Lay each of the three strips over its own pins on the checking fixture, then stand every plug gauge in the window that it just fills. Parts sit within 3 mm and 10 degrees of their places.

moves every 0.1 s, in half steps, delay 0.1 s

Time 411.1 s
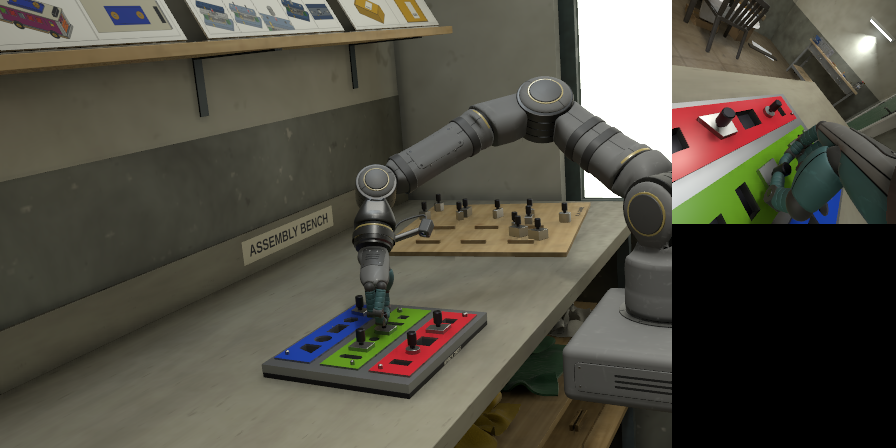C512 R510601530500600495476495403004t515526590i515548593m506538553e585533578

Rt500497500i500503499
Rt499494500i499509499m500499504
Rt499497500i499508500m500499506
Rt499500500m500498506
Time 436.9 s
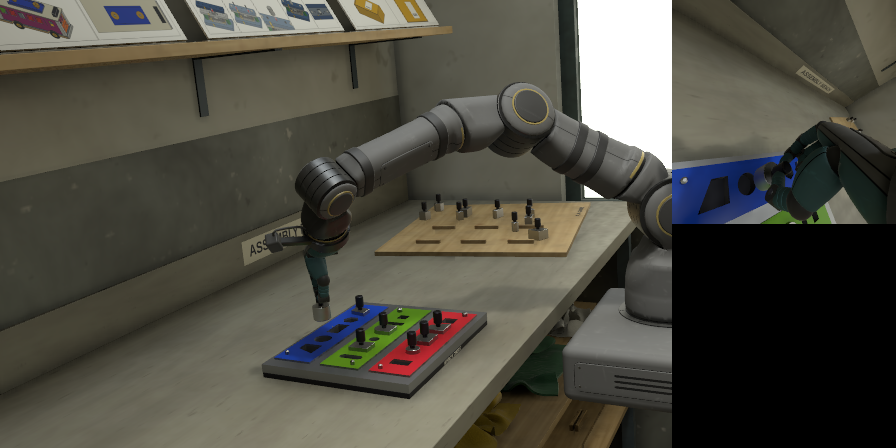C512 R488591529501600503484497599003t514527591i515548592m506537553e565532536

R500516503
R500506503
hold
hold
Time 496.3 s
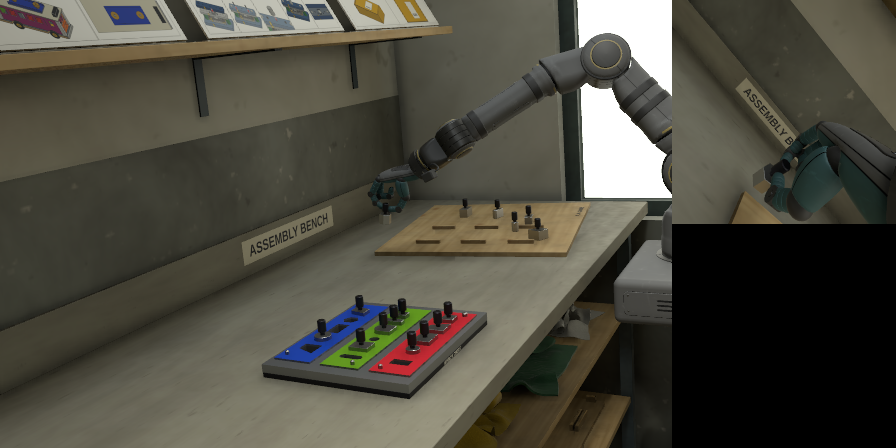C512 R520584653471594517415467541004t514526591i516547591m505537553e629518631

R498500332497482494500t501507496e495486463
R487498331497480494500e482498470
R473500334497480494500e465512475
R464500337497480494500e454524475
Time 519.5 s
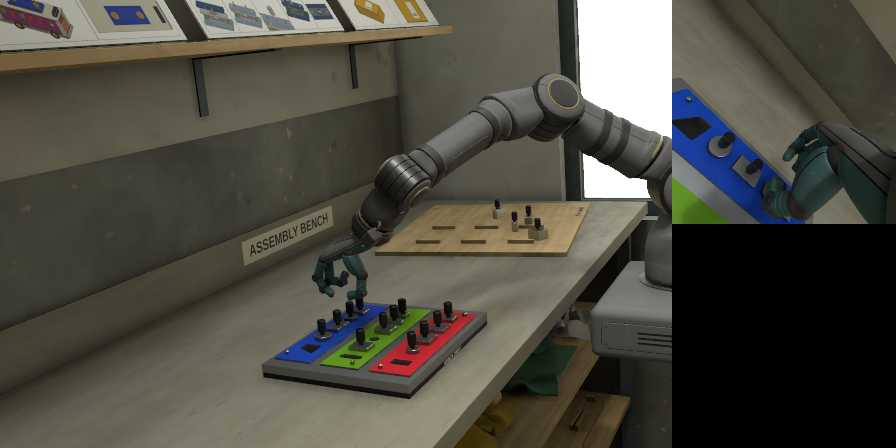C512 R495594543495600504416493554013t514521591i514558592m505536562e587530573

R596498639500500497500
R593502644
R587502650499498496500
R574502654
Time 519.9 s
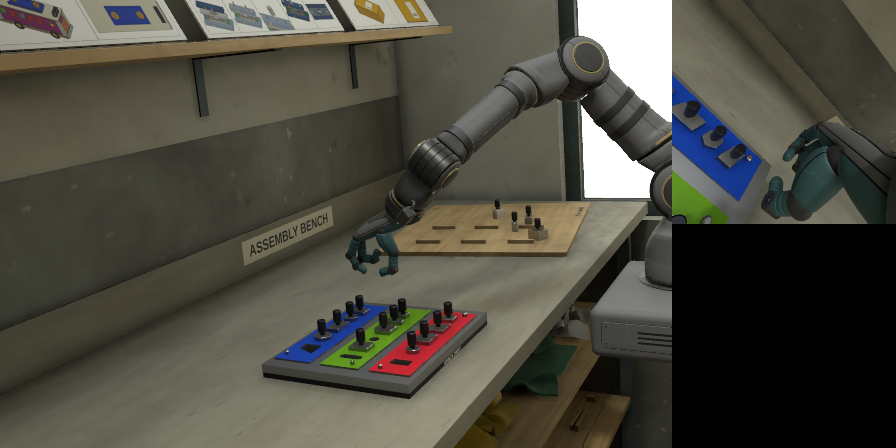C512 R509591563494600504416493554013t514521591i514558592m505536562e602517584

R559502661
R547502663e560482528
R544500666499500499500e550492535
R546500665
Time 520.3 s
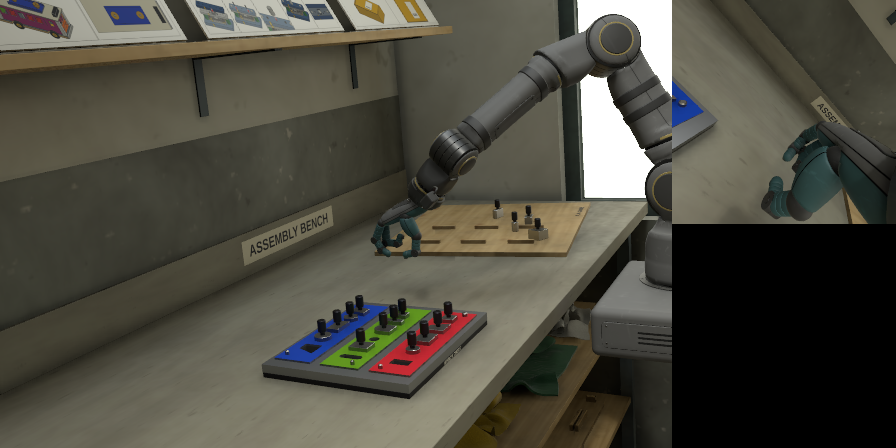C512 R522592591496600503416495553013t514521591i514558592m505536562e616510588

R553500661
R561500658
R573500655500500500500
R583500648e563510550
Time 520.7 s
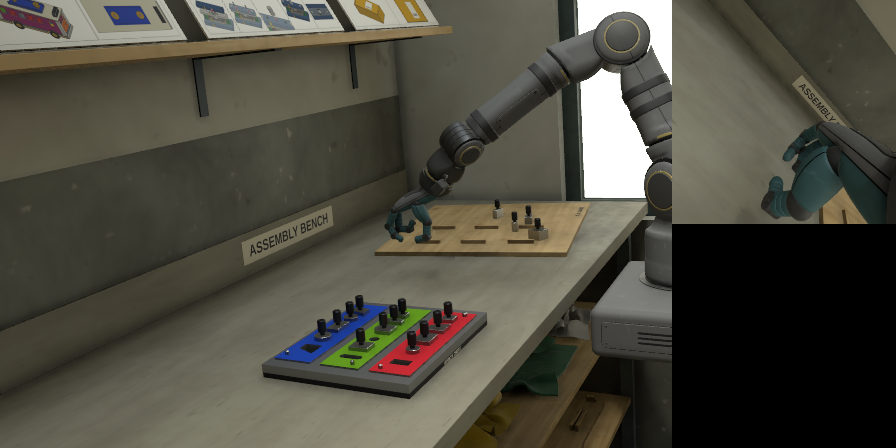C512 R530592617496600502415495553013t514521591i514558592m505536562e624510594

R594500640499498499500
R604498633
R614498626
R623500618
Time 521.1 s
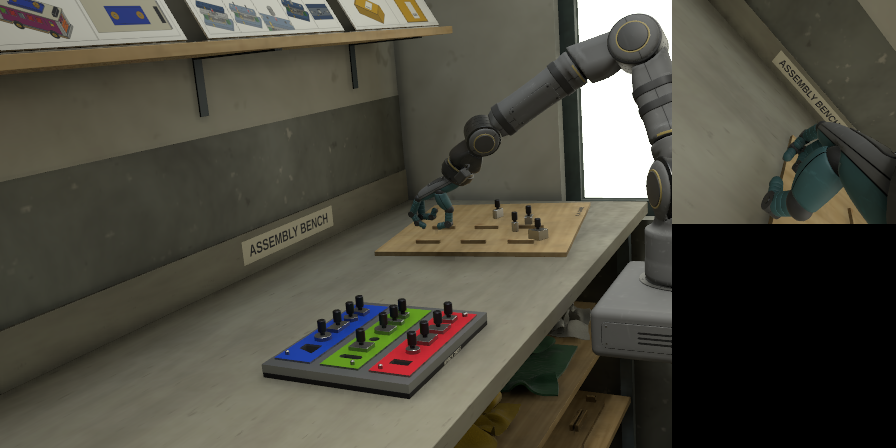C512 R544592641497600502415496553013t514521591i514558592m505536562e635512603

R633500608
R640500595e617540526
R646500584501498499500
R640500578
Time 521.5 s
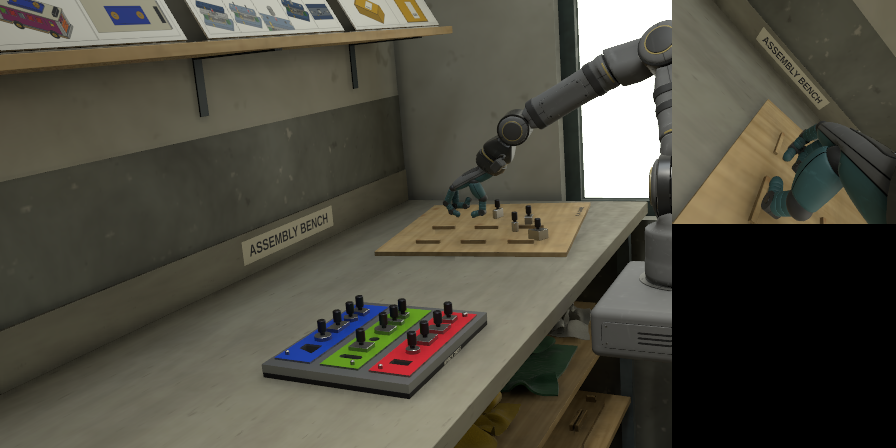C512 R565592659497600502415496552013t514521591i514558592m505536562e652517609

R622500582499498499500
R595500581
R568502570
R545502552
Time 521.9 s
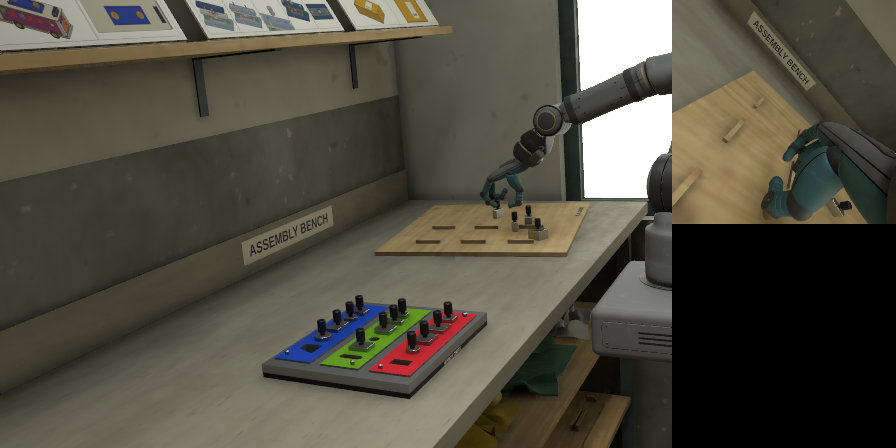C512 R584592670497600502414496552013t514521591i514558592m505536562e668525611

hold
hold
R500500503
hold
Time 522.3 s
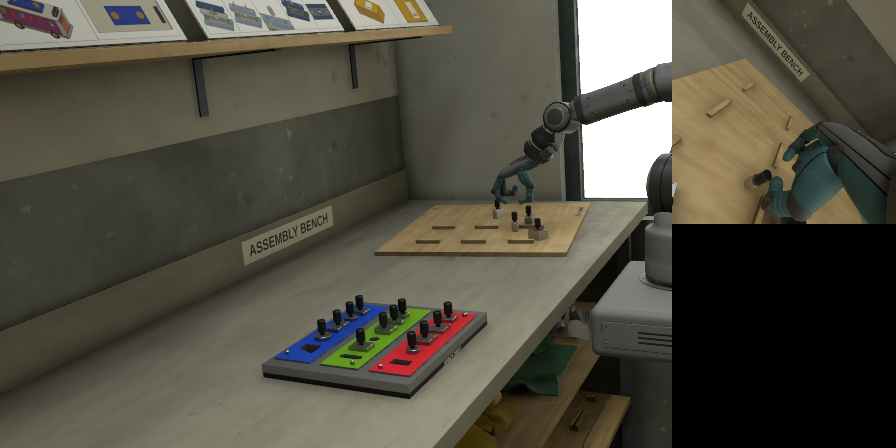C512 R592592679497600501414497551013t514521591i514558592m505536562e671529613

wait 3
R497500500
hold
hold
R497500500
hold
hold
R500510500501500499500
R501522499
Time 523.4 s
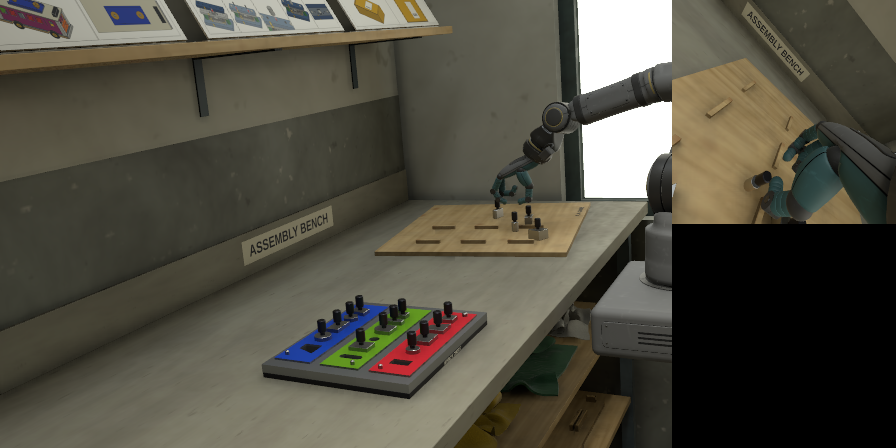C512 R591593679497600501414497552013t514521591i514558592m505536562e670529613

R501534499
R499538499
R499534499
R499528499
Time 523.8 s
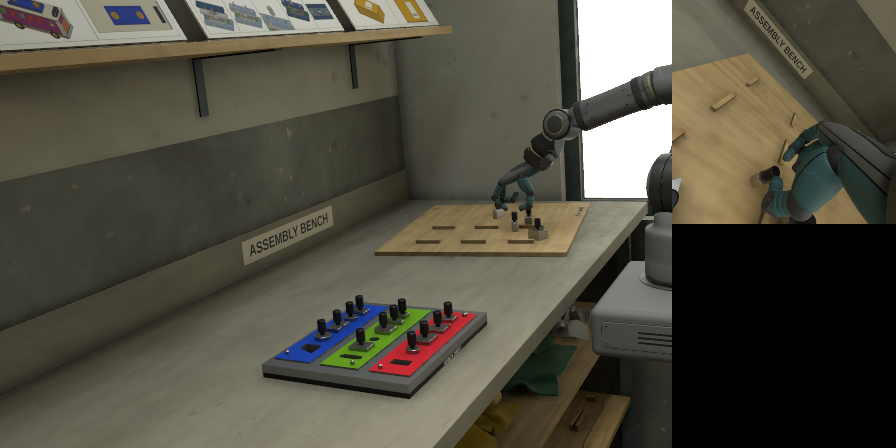C512 R591596678498600502414497551013t514521591i514558592m505536562e670530614

R500518500
hold
hold
hold
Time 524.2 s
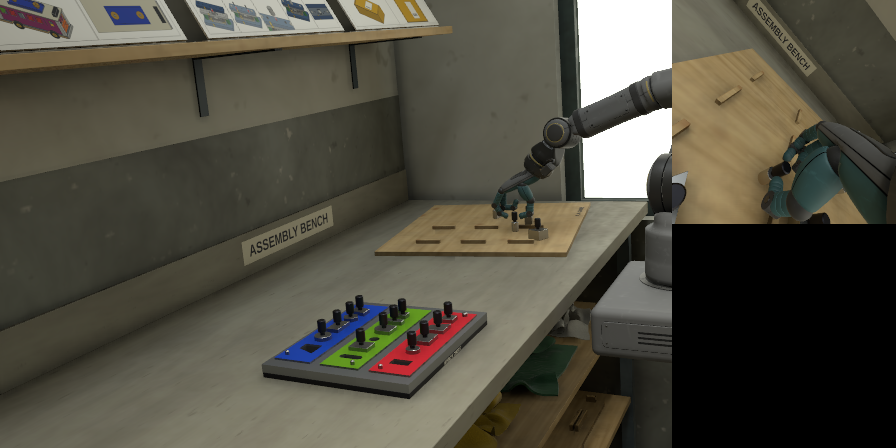C512 R591601678498600502414497551013t514521591i514558592m505536562e670530615

hold
Rt501505500i501494500
hold
hold
Ri500494500
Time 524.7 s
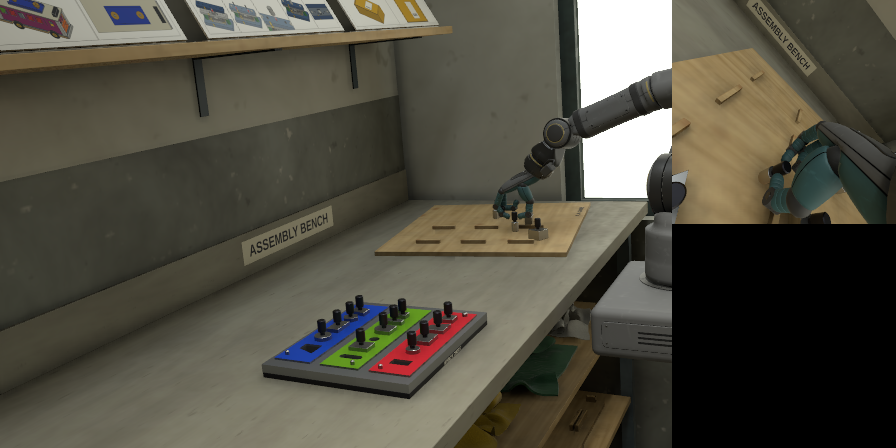C512 R591601678498600502414497551007t515525591i515553592m505536562e670530615

Ri501494500
Rt500501500i501494500
Rt499499499i500499499
Rt500502498i500498497m500500499
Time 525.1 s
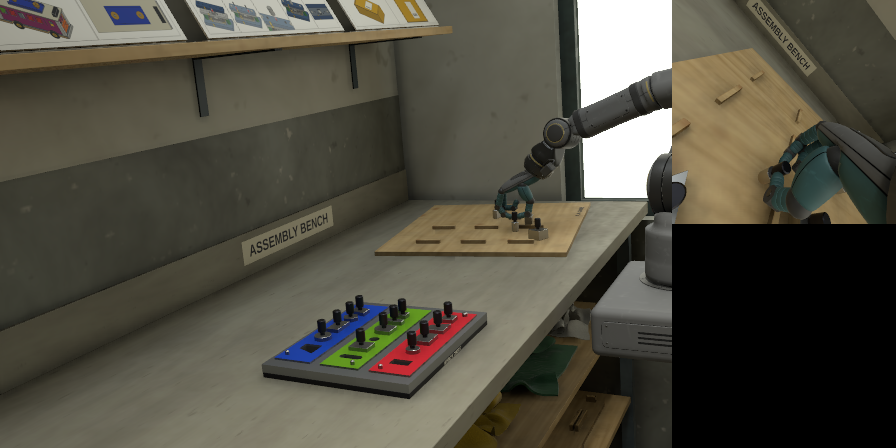C512 R591601678498600502414497551004t515526591i516548593m505536562e670530615

Rt500505497i500496496m500500497
Ri501495497
R497488500t501506498i501494498m500500497
R497468500m500500497
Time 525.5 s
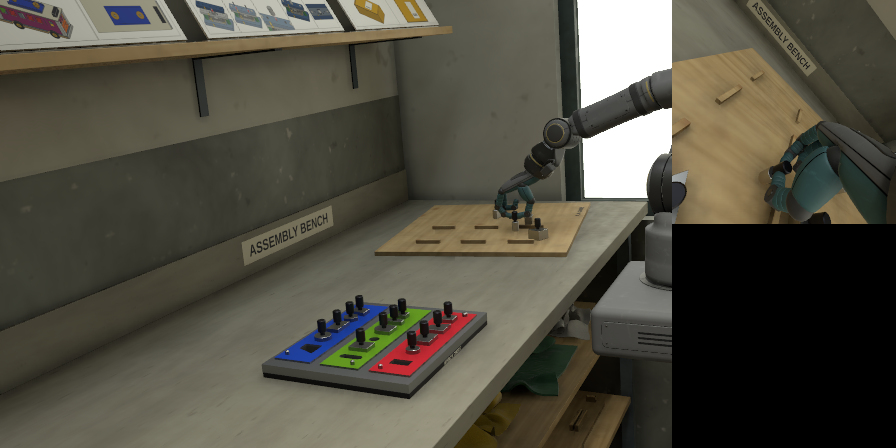C512 R591601678498600502414497551003t515526590i515548591m506536560e670530615

R496438496e506488486
R492410486t501506498i501494497m500500497
R471408461
R440432427
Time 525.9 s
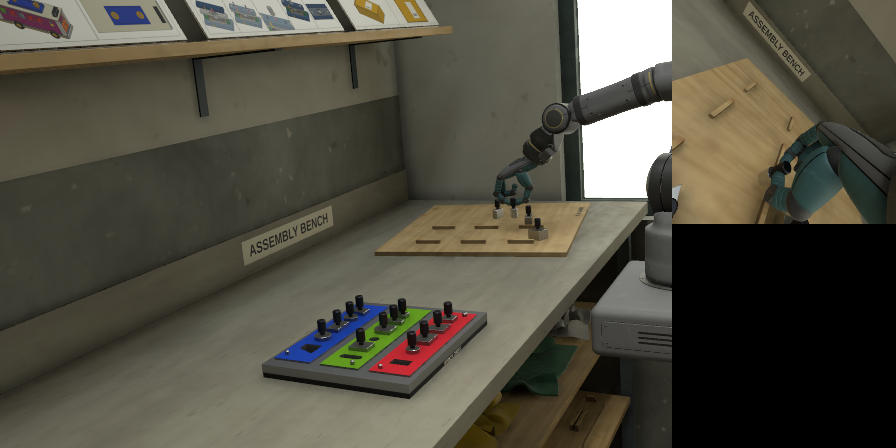C512 R591593678498600502414497552003t515526590i515547592m506536557e670528613

R404464410m500500498
R374486413
R358496423
R355500420m500501499e397464497
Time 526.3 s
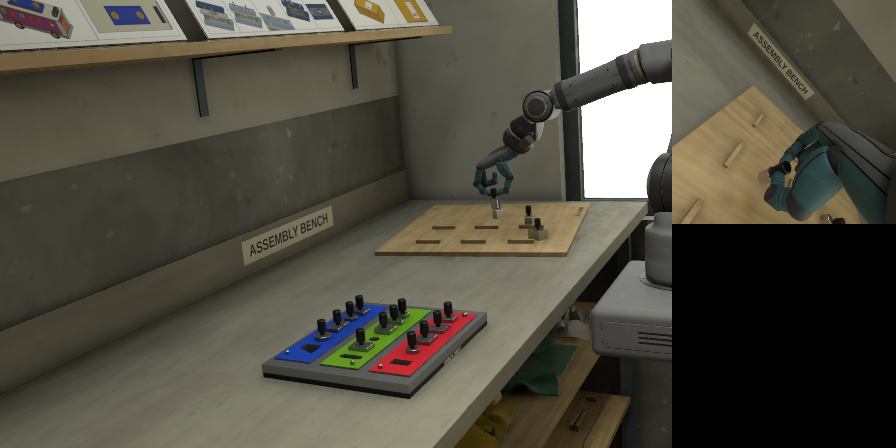C512 R575584664498600502414498552003t515526590i515547592m506537554e663519607

R361500409
R370498395
R377498385
R386498377
